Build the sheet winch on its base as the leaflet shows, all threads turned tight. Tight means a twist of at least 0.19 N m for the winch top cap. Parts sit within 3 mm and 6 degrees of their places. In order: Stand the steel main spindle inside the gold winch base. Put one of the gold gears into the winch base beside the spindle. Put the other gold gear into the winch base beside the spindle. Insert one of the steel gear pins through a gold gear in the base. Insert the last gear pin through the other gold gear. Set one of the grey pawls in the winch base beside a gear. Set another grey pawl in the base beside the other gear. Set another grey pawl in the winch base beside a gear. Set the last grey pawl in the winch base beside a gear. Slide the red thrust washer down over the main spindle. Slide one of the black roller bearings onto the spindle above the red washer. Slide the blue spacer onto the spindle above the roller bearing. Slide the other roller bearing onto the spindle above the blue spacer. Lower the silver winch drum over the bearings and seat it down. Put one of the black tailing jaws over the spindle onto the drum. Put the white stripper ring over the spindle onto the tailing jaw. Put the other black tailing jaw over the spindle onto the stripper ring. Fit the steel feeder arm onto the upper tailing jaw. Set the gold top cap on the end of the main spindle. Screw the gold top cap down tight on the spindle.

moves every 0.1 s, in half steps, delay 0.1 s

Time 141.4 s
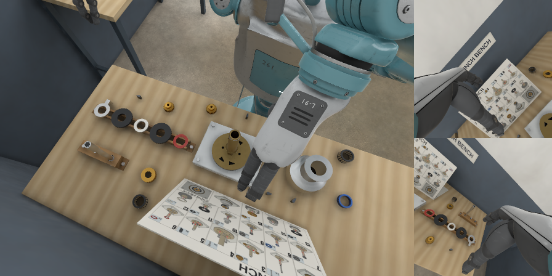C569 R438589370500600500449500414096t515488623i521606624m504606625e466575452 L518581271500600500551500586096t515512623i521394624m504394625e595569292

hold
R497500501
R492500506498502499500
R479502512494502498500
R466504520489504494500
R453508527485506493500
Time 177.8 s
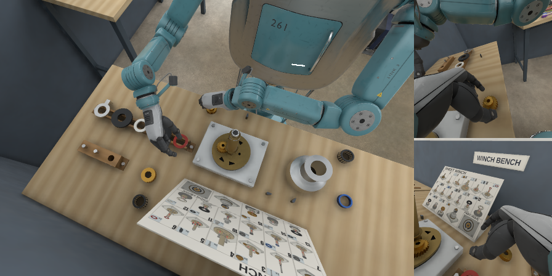C569 R470653301547584473483478404031t515515624i516578625m506543574e464640404 L499672346499594534600500504035t515487624i515419625m506456574e594633313

L489530501
L494534500
L497530501
L500522500
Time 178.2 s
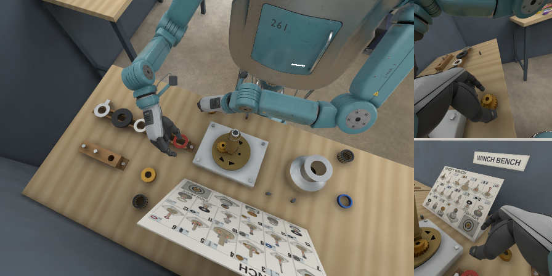C569 R470653301547584473483478404031t515515624i516578625m506543574e464640404 L497677346499594534600500504035t515487624i515419625m506456574e593634315

L500512500
hold
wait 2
Lt500495500i500505500
hold
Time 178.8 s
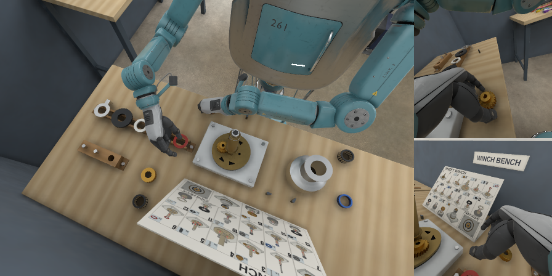C569 R470653301547584473483478404031t515515624i516578625m506543574e464640404 L497680347499594534600500504035t515487624i515419625m506456574e593635316

Li500505500
Lt500496500i500505500
Lt500496500i500505500
Lt500496500i500505500
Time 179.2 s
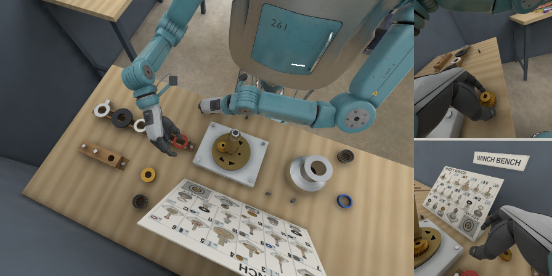C569 R470653301547584473483478404031t515515624i516578625m506543574e464640404 L497680346499594534600500504027t515482624i515425625m506456574e593635316

Lt500496500i500505500
Lt500499500i499500500
Lt500495499i500506499m500500499
Lt500489497i501512497m500500497
Lt501484497i502517496
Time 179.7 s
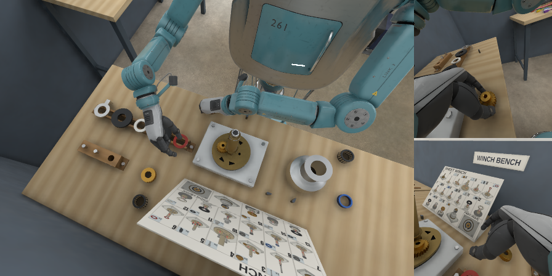C569 R470653301547584473483478404031t515515624i516578625m506543574e464640404 L497680346499594534600500504022t516479624i515428626m506456574e593635316

Lt501485497m500500497
L501492498t501484497i502516496m500500497
L504478495500498500500m500500497
L516466488499490502500m500500497
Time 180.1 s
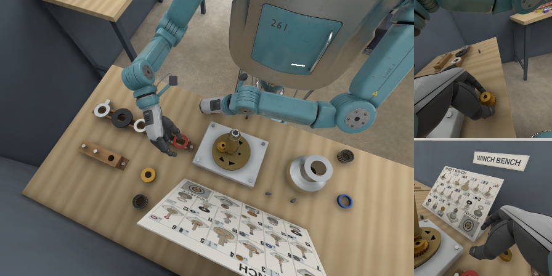C569 R470653301547584473483478404031t515515624i516578625m506543574e464640404 L498679346499594534600500504020t515478624i515430625m506456570e593635316

L533464475499476502500
L557466460500462500500m500500497
L577466445500450500500e588516493
L587468438500442500500m500500497e599516501
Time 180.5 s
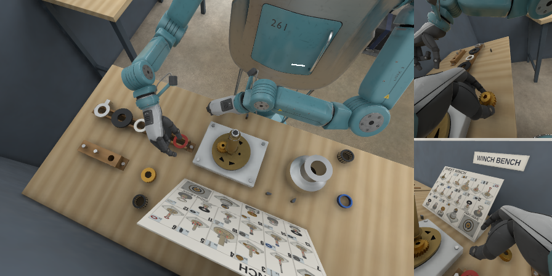C569 R470653301547584473483478404031t515515624i516578625m506543574e464640404 L504673341493594533598500520020t515478624i515430625m506456567e602636314

L593468434500438500500
L591468429501438498500
L579472425501438498500m500499498
L560478419500442500500
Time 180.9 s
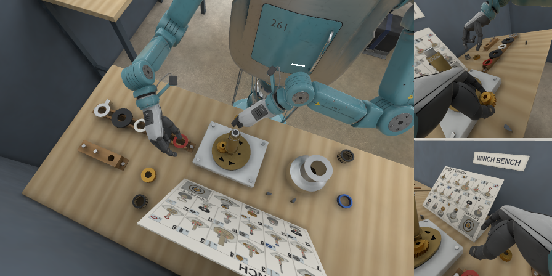C569 R470653301547584473483478404031t515515624i516578625m506543574e464640404 L525665325478594526577500564020t515478624i515430625m506456564e622639315

L536484415500448500500
L513492414500456500500e497496495
L492498415501464498500
L480504426500474500500
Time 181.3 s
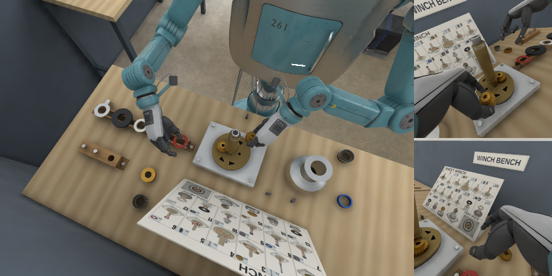C569 R470653301547584473483478404031t515515624i516578625m506543574e464640404 L531662309470594518552500585021t515478624i515430625m506455563e629639317

L476508446498482499500
L481514467498490499500
L491518482
L498520493
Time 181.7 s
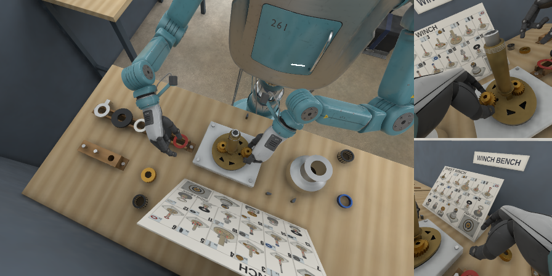C569 R470653301547584473483478404031t515515624i516578625m506543574e464640404 L526665297469594513539500592021t515478624i515430625m506455563e623639315

L500518500
L499512502
L499506502
hold
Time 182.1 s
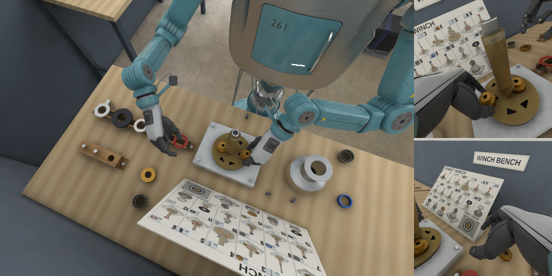C569 R470653301547584473483478404031t515515624i516578625m506543574e464640404 L526668296469594513539500592021t515478624i515430625m506455563e623640317

hold
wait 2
L493502502503500499500
L486506504503500497500
L481506506
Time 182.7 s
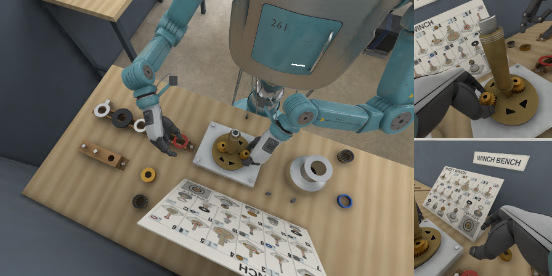C569 R470653301547584473483478404031t515515624i516578625m506543574e464640404 L525669297469594514539499592021t515478624i515430625m506455563e622640317

L481502506
L485500506
L488500505
L492500504
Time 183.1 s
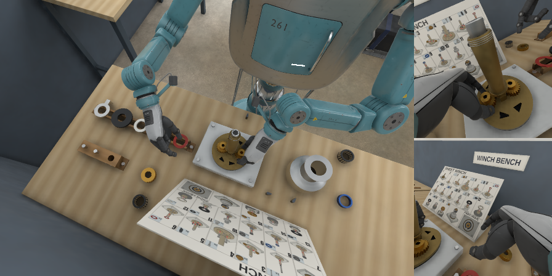C569 R470653301547584473483478404031t515515624i516578625m506543574e464640404 L522669298470594514539499592021t515478624i515430625m506455563e618640317

hold
hold
hold
hold
R485502501503502505500t500506500i500495500 L500500500t501492499i501508499
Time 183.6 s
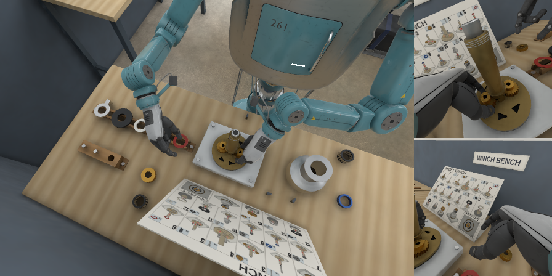C569 R470653301547584473483478404031t515515624i516578625m506543574e464640404 L521670298470594514539499592021t515478624i515430625m506455563e617641317

R467504504506504508500t500511500i500490500 Lt500501500i500501500
R443506507508506515500t500505499i500496499m500500499 Li500499500
R424508507508508520500t500501500i500499500m500501500 L500498500t500501500i500498500
R409510508511510525500t500503500i500497500m500501500 L505484497t500501500i500498500e504494489
